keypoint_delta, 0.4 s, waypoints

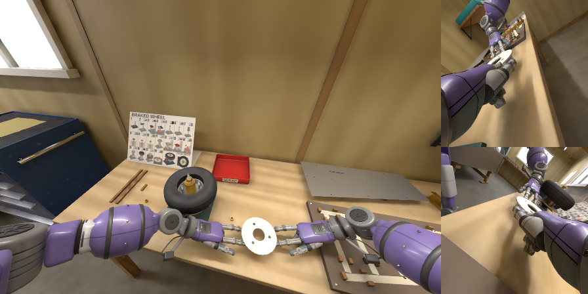R 274 596 233, -24 97 4, -97 -24 7, 0, tips 55 104 74, 27 141 100, 5 40 64, -18 143 99. L -8 596 236, 24 97 3, -97 24 -5, 0, tips 55 -104 74, 27 -142 98, 6 -40 64, -18 -143 99. Base. Head 0 34. Camera 1411, 0 56 83, 100 0 0

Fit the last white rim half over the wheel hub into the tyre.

R500487500500500499500500499t501500500i500502497m500500500r501502499 L501487500499501500499501500t500500500i497498498m500500500r501499499 B500500500
